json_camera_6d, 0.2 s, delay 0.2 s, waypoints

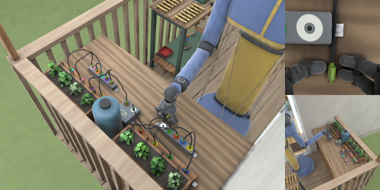R 150 144 1583, -1 58 81, -68 -60 42, 24, tips 0 -24 158, 15 22 160, -15 22 160. Base. Camera 2195, 0 -58 -81
{"arm": {"position": [0.150, 0.144, 1.583], "rotation": [-0.730, 0.553, -0.402, -0.684, -0.598, 0.418], "gripper": 0.024, "thumb": [0.000, -0.024, 0.158], "index": [0.015, 0.022, 0.160], "middle": [-0.015, 0.022, 0.160]}, "base": [0.000, 0.000, 0.000]}

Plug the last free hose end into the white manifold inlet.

{"arm": {"position": [0.150, 0.145, 1.587], "rotation": [-0.730, 0.554, -0.401, -0.684, -0.599, 0.417], "gripper": 0.011, "thumb": [0.000, -0.018, 0.158], "index": [0.015, 0.015, 0.160], "middle": [-0.015, 0.015, 0.160]}, "base": [0.000, 0.000, 0.000]}
